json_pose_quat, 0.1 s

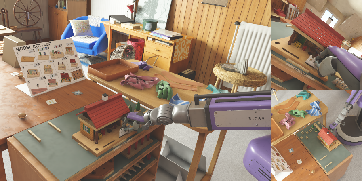R 562 412 58, 23 20 -95, 88 37 29, 0, tips 18 55 113, 25 71 124, 7 70 123, -9 31 78, -18 32 70. Base. Camera -225 813 692, 80 -42 -43, -42 -90 10
{"arm": {"position": [0.562, 0.412, 0.058], "rotation": [0.042, 0.543, 0.825, 0.150], "gripper": 0.000, "thumb": [0.018, 0.055, 0.113], "index": [0.025, 0.071, 0.124], "middle": [0.007, 0.070, 0.123], "ring": [-0.009, 0.031, 0.078], "little": [-0.018, 0.032, 0.070]}, "base": [0.000, 0.000, 0.000]}

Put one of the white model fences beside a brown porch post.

{"arm": {"position": [0.562, 0.411, 0.055], "rotation": [0.054, 0.545, 0.825, 0.142], "thumb": [0.019, 0.062, 0.109], "index": [0.024, 0.066, 0.123], "middle": [0.007, 0.067, 0.123]}}
